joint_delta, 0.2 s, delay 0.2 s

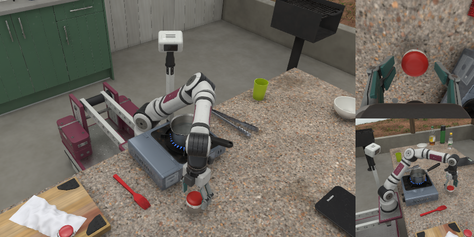R joints -25 44 -75 78 43 88 33, 901 -151 827, 1 1 -100, -98 -18 -1, 86. Torso joints 81. Camera 1395 -636 1719, -61 49 -62, 62 79 2

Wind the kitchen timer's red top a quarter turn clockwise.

R438429452521479463514500
